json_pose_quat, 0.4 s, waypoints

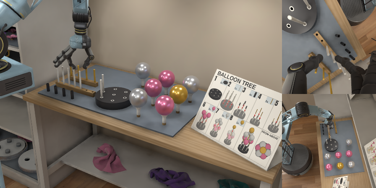R 653 217 172, -9 5 -99, -86 50 10, 36, tips 0 -31 175, 30 125 157, 0 29 178, -30 125 157. Camera -535 -1323 910, 67 61 -43, 68 -74 0
{"arm": {"position": [0.653, 0.217, 0.172], "rotation": [0.027, 0.499, -0.865, -0.044], "gripper": 0.036, "thumb": [0.000, -0.031, 0.175], "index": [0.030, 0.125, 0.157], "middle": [0.000, 0.029, 0.178], "ring": [-0.030, 0.125, 0.157]}}

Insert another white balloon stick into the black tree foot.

{"arm": {"position": [0.653, 0.217, 0.157], "rotation": [0.026, 0.499, -0.865, -0.045], "gripper": 0.030, "thumb": [0.000, -0.027, 0.175], "index": [0.030, 0.124, 0.158], "middle": [0.000, 0.025, 0.178], "ring": [-0.030, 0.124, 0.158]}}
